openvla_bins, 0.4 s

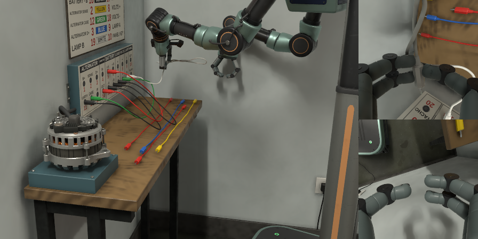R 199 -184 1937, -13 97 19, -89 -20 40, 16, tips 0 -17 128, 12 16 130, -12 15 130. L -54 -227 1779, 10 56 82, -15 82 -55, 6, tips 0 12 129, 12 -11 131, -12 -10 130. Base. Camera 501, 1 -95 -30

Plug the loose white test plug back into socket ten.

128 128 128 128 128 128 36 128 128 128 128 128 128 128 128 128 128 128 127 128 128 128 0 128 128 128 128 128 128 128 128 128 146 125 128
